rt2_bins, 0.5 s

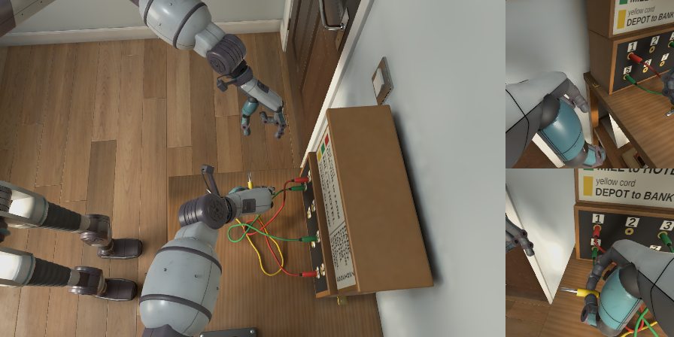R 658 122 71, -3 46 -89, 100 -2 -4, 0, tips 24 41 134, 30 67 135, 9 56 79. L 684 310 73, -3 -46 -89, -100 7 0, 47, tips 22 -12 153, 21 -104 154, 9 -54 93. Base. Camera 649 -205 1078, 1 37 -93, 100 3 2

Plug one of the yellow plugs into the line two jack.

0 125 113 149 126 134 54 255 128 128 128 128 128 128 128 128 128 128 128 128 128 128 128 155 128 128 128 128 128 128 128 128 128 128 128 128
